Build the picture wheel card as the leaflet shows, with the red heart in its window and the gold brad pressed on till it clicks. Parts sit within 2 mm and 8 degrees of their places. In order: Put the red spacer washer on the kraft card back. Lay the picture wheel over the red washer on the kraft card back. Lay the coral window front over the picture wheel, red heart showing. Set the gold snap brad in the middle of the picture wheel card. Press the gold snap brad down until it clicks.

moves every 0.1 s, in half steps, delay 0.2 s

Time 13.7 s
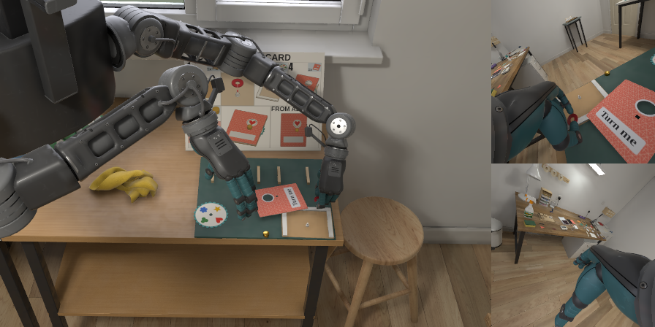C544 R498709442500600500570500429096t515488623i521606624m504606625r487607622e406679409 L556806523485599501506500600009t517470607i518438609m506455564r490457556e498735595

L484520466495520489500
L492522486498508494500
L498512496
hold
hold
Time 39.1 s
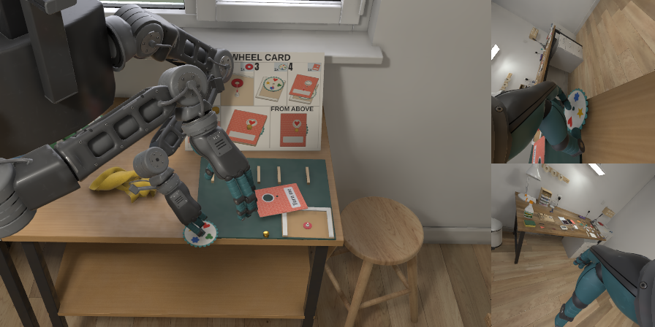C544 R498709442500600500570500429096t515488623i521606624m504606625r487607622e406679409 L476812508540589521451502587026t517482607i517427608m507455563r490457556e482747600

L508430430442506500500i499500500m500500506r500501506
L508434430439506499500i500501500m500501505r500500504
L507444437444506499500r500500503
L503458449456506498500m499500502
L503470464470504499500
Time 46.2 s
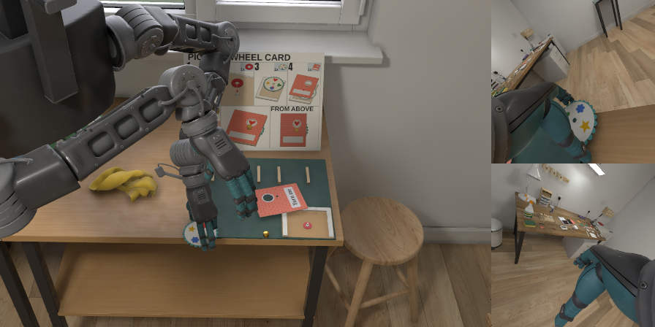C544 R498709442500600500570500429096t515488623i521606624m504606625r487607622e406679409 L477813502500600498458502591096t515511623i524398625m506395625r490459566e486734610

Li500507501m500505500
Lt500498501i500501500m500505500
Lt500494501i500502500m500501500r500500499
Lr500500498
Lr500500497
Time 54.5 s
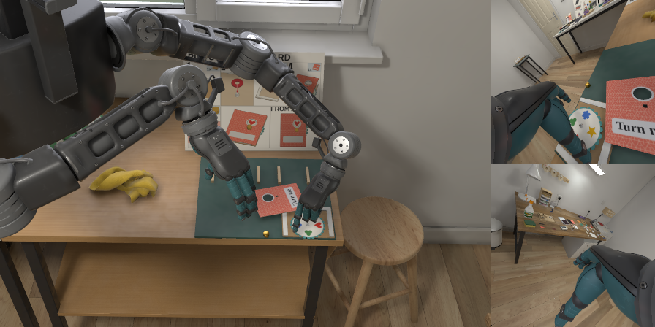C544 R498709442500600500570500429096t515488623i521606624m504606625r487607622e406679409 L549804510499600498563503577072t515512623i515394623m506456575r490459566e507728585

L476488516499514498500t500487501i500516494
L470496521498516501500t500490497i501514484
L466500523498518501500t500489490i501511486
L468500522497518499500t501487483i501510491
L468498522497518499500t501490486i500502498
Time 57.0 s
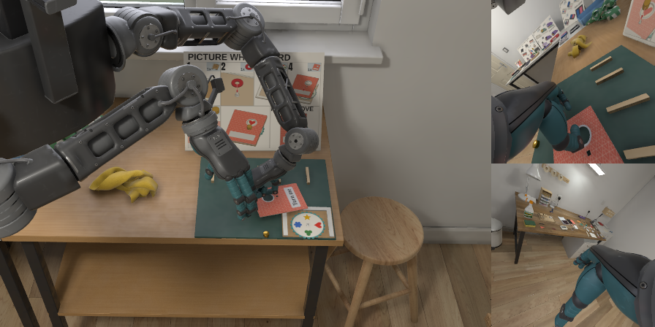C544 R498709442500600500570500429096t515488623i521606624m504606625r487607622e406679409 L517811532499600491597503525019t517477606i517429608m506456574r490460566e502718603

L501500502
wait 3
L500512500
L498522501
L497522499
L500514500
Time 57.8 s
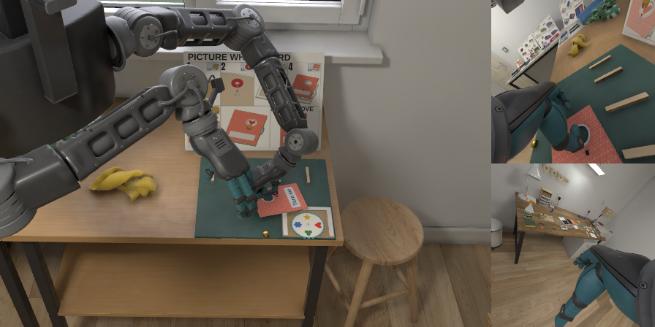C544 R498709442500600500570500429096t515488623i521606624m504606625r487607622e406679409 L517812532499600492597503525019t517477606i517429608m506456574r490460566e502718602

L500506500
L500502500
hold
Lt500495500i500505500
hold
Li500505500
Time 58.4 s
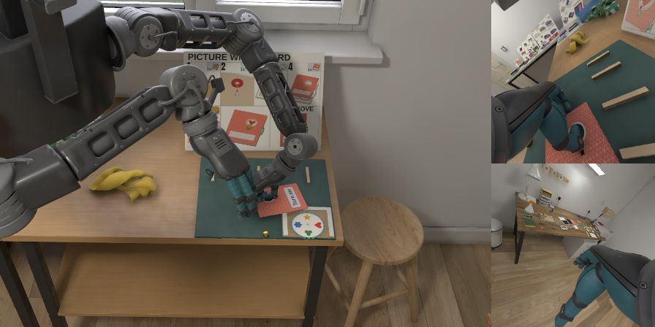C544 R498709442500600500570500429096t515488623i521606624m504606625r487607622e406679409 L517815532499600492597503525019t517477606i517429608m506456574r490460566e502720602

Li501505500
Li500500499
Lt500500499i500503498m500500499
Lt500498499i500504498m500500498r500500498
Li501505499m500500497
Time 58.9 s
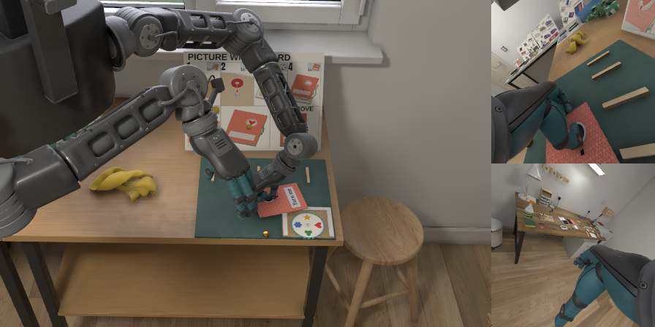C544 R498709442500600500570500429096t515488623i521606624m504606625r487607622e406679409 L517815532499600492597503525013t517473607i517434608m506456574r490460566e502720602

Lt501497499m500500497r500500497
Lr500499498
hold
hold
hold
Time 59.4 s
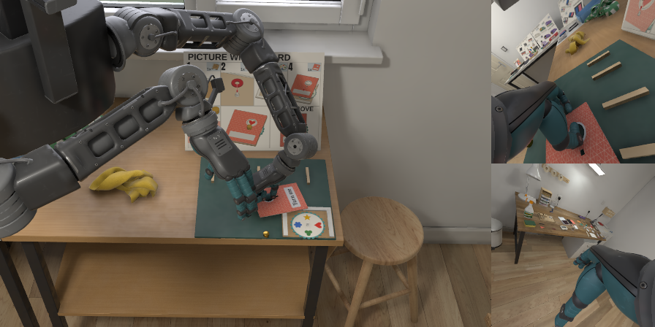C544 R498709442500600500570500429096t515488623i521606624m504606625r487607622e406679409 L517815532499600492597503525013t517473606i518434608m506456571r490459563e502720602

L498484501
L500466500
L504454498500498500500
L506454498500494500500
L512466493500478500500
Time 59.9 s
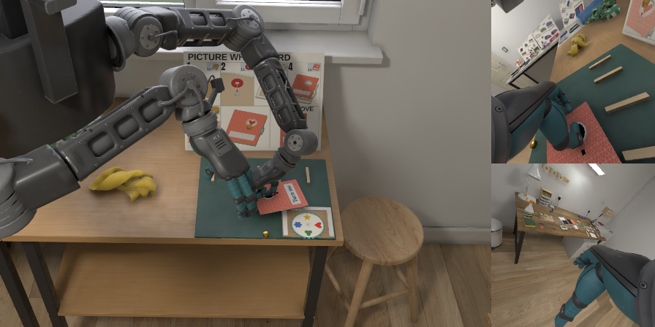C544 R498709442500600500570500429096t515488623i521606624m504606625r487607622e406679409 L516811532499600492597503525013t518473606i518434608m506456571r490459563e502718603

L521480489500462500500
L531490485500446500500
L536496483498436501500
L539500484498434501500
L539500484500432500500
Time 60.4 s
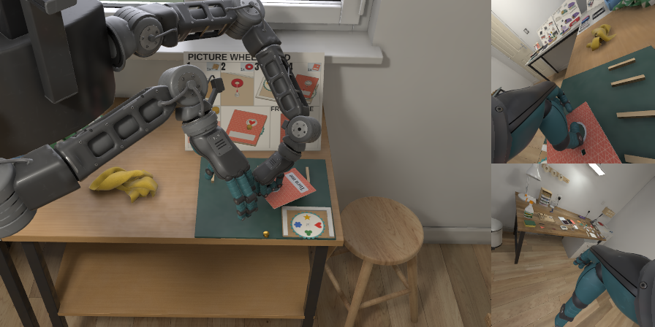C544 R498709442500600500570500429096t515488623i521606624m504606625r487607622e406679409 L522804529502600492584503555013t518473606i518434608m506456571r490459563e502710606

L538500482500432500500
L536500483500432500500
L538500482499432498500
L538500482499434498500
L534500482498440501500
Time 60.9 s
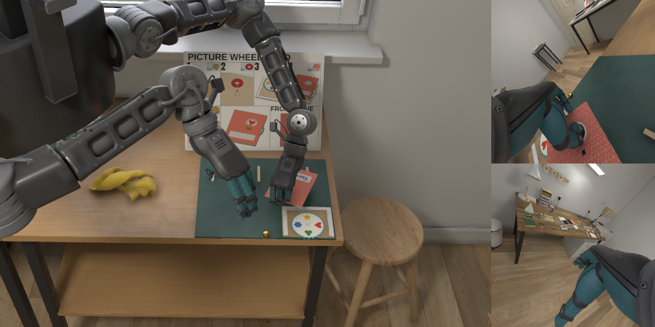C544 R498709442500600500570500429096t515488623i521606624m504606625r487607622e406679409 L532804525504600495536503593013t518473606i518434608m506456571r490459563e502704608

L531498485500446500500
L527498487499452498500
L523500488497458499500
L519500488498462501500
L520498490499464503500
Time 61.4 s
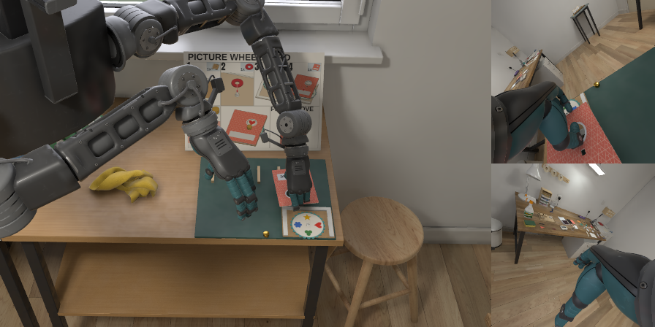C544 R498709442500600500570500429096t515488623i521606624m504606625r487607622e406679409 L541804521506600498486503599013t518473606i518434608m506456571r490459563e502702608

L520500490499464503500
L521500489499462503500
L523500488498460501500
L527500487498454501500
L533500485498444501500e490552496
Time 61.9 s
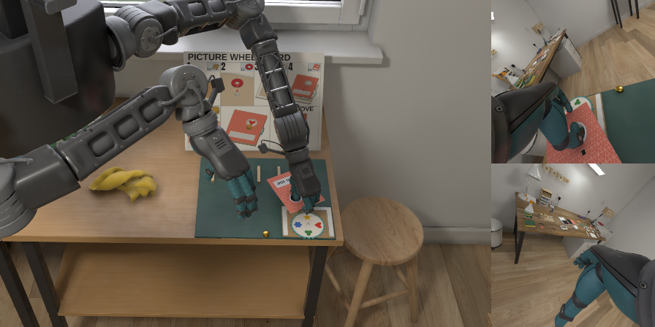C544 R498709442500600500570500429096t515488623i521606624m504606625r487607622e406679409 L546804518504600498453503588013t518473606i518434608m506456571r490459563e502704608

L538500482498436501500
L541500483499432503500
L541500483499432503500
L540498481498432501500
L536502483500434500500
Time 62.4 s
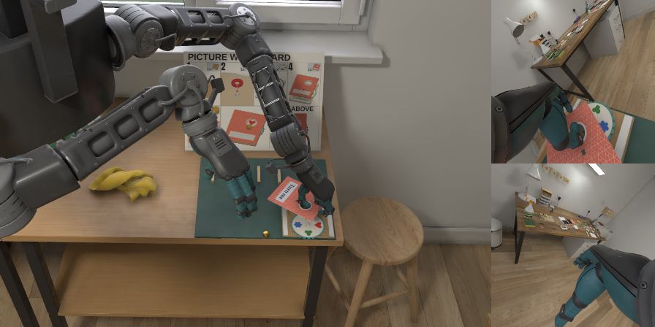C544 R498709442500600500570500429096t515488623i521606624m504606625r487607622e406679409 L555804514502600499414503552013t518473606i518434608m506456571r490459563e499718605

L532506483501444502500
L525512488501456502500
L514524492500474500500
L506530498500488500500
L500520500
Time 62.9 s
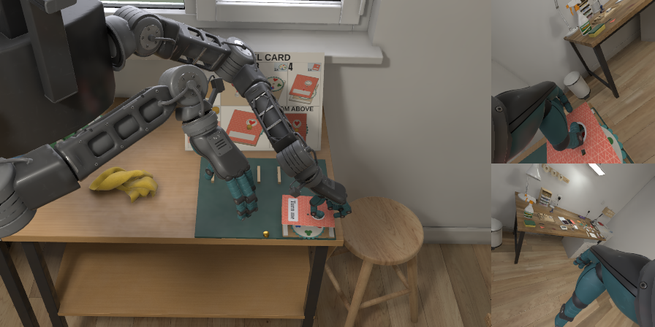C544 R498709441500600500570500429096t515488623i521606624m504606625r487607622e406679409 L564806511501600499400501504013t518473606i518434608m506456571r490459563e497738593

hold
hold
hold
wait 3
L502508499502500499500
L503516501504500500500t499498499i501505498m500500499
